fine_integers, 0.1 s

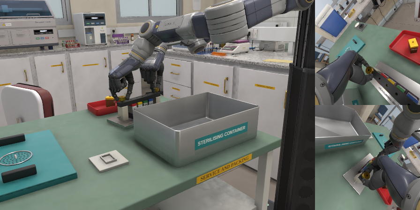R 502 66 100, 0 0 -100, 44 90 0, 11, tips 15 29 124, 15 64 125, 7 45 62, -10 42 56, -22 41 51. L 615 182 100, 0 0 -100, -95 -32 0, 11, tips 15 -28 124, 15 -63 125, 6 -45 63, -10 -43 55, -22 -41 51. Base. Camera 464 1079 347, 3 -95 -30, -100 -2 -3
50195,6637,9979,7064,30583,51,1075,1479,2882,12400,1546,6382,12527,656,4532,6236,-1044,4248,5596,-2192,4144,5121,61516,18153,9961,-25514,18314,61,1096,1513,-2824,12414,1511,-6340,12544,643,-4501,6260,-999,-4333,5546,-2187,-4148,5064,0,0,0

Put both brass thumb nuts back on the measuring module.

50183,6615,9830,10353,29636,34,0,1628,4054,12108,1721,5290,12221,654,4456,6316,-1066,4274,5563,-2151,4141,5118,61491,18144,9911,-23373,20987,64,0,1615,-3956,12138,1700,-5254,12246,639,-4479,6303,-999,-4286,5563,-2148,-4147,5065,6,3,2
